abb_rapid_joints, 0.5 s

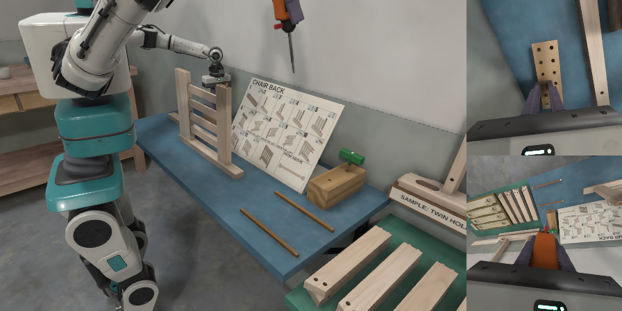R joints 146 52 -103 91 -76 107 -138, 463 -337 519, 41 -13 -90, 13 99 -8, 42. L joints 83 49 -98 68 -89 76 -65, 547 384 59, 0 0 -100, -100 -9 0, 20. Torso joints 397. Base. Camera 101 -909 563, 33 81 -49, 93 -38 1
T_ROB_R: MoveAbsJ [146.4,51.7,-103.1,91.0,-76.1,106.6,-137.7], vmax, fine, tool0;
T_ROB_R: g_MoveTo 41.8;
T_ROB_L: MoveAbsJ [82.7,48.9,-98.0,68.1,-89.5,75.7,-65.3], vmax, fine, tool0;
T_ROB_L: g_MoveTo 20.0;
Set_torso [397.5];
Set_base [0.0,0.0,0.0];

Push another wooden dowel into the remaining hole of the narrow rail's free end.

T_ROB_R: MoveAbsJ [146.4,51.6,-103.1,90.9,-76.1,106.7,-137.7], vmax, fine, tool0;
T_ROB_R: g_MoveTo 31.8;
T_ROB_L: MoveAbsJ [82.6,49.1,-97.8,68.0,-89.0,75.9,-65.6], vmax, fine, tool0;
T_ROB_L: g_MoveTo 0.0;
